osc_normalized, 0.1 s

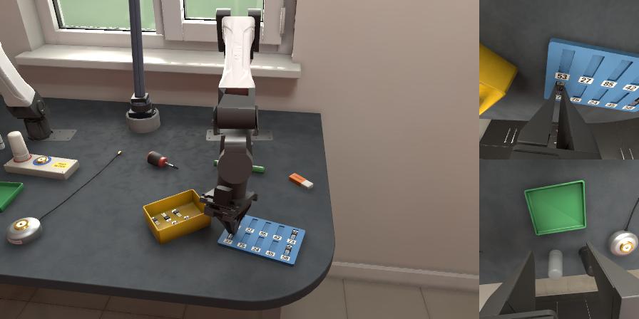R 398 -295 941, -3 2 -100, 5 100 2, 75. L 489 283 841, 30 -14 -94, 40 92 -1, 9. Camera 1076 289 1394, -84 1 -55, 1 100 0

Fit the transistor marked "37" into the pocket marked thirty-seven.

[0.000, 0.000, 0.000, 0.000, 0.000, 0.000, -1.00, 0.000, 0.000, 0.000, 0.000, 0.000, 0.000, 0.36]
